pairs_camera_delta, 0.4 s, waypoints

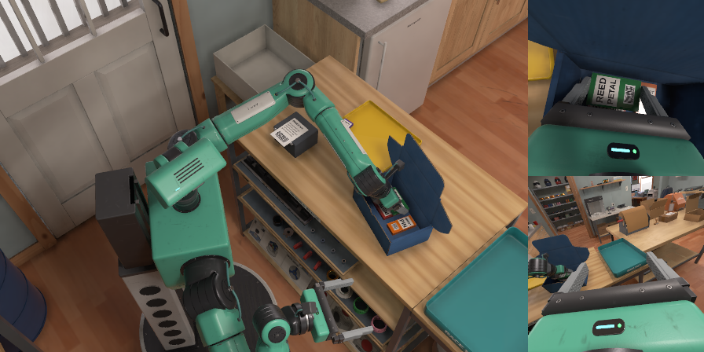R 215 299 1248, 95 -14 26, 27 77 -58, 110. L 428 74 1754, 56 29 77, 38 74 -55, 92. Base. Camera 2404, -5 -58 -81

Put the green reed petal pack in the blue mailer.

R: position x=+0 y=+0 z=+0 rotation rx=+0.0 ry=+0.1 rz=-0.1 | L: position x=+0 y=+3 z=+5 grip=+12 | base forward=+0 left=+0 turn_left=+0.0
